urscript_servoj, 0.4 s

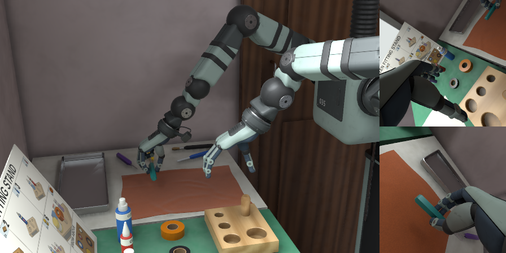R joints 125 -9 11 90 15 2 12, 611 -113 60, 0 -2 -100, 100 -7 1, 13, tips 13 24 104, 20 50 105, 5 50 105, -9 35 49. L joints 141 47 51 128 56 7 -24, 468 194 186, 0 0 -100, -99 17 0, 81, tips 13 10 103, 18 -89 104, 3 -89 105, -11 -90 102. Torso joints 686. Base. Camera 740 1089 639, -19 -92 -35, -98 21 -2
servoj([2.1814, -0.1575, 0.1990, 1.5674, 0.2583, 0.0302, 0.2058]) # right
rq_move(213) # right
set_thumb([0.013, 0.024, 0.104]) # right
set_index([0.020, 0.050, 0.105]) # right
set_middle([0.005, 0.050, 0.105]) # right
set_ring([-0.009, 0.035, 0.049]) # right
servoj([2.4617, 0.8280, 0.8968, 2.2273, 0.9853, 0.1232, -0.4162]) # left
rq_move(0) # left
set_thumb([0.013, 0.010, 0.103]) # left
set_index([0.018, -0.089, 0.104]) # left
set_middle([0.003, -0.089, 0.105]) # left
set_ring([-0.011, -0.090, 0.102]) # left
set_torso([0.686])
set_base([0.000, 0.000, 0.0000])

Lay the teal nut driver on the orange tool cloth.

servoj([2.1999, -0.1760, 0.2219, 1.6514, 0.2799, 0.0919, 0.2462]) # right
rq_move(253) # right
set_thumb([0.013, 0.034, 0.102]) # right
set_index([0.019, 0.046, 0.104]) # right
set_middle([0.005, 0.045, 0.103]) # right
set_ring([-0.009, 0.036, 0.049]) # right
servoj([2.4625, 0.8291, 0.8968, 2.2286, 0.9857, 0.1234, -0.4160]) # left
